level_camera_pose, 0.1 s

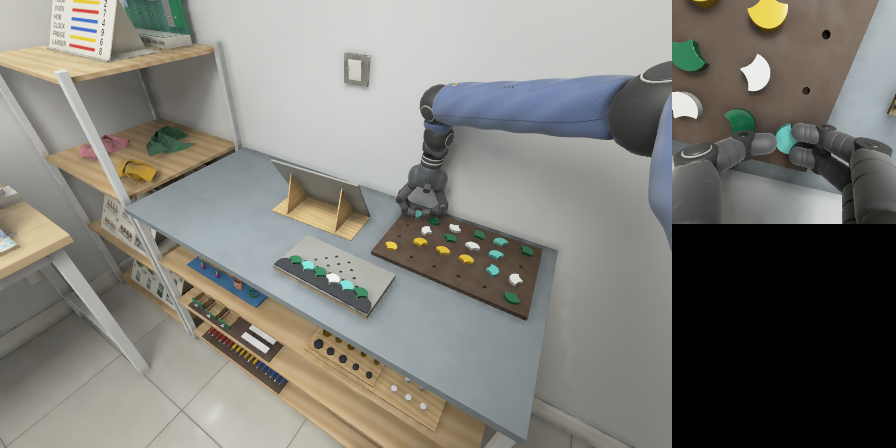R 260 610 815, -4 100 2, -95 -5 32, 15, tips 0 -20 158, 15 18 160, -15 17 160. Camera 629, 0 62 78, 100 0 0
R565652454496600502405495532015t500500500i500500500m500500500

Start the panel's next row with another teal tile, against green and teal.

R565652454496600502405495532000t500504498i500497499m500496498
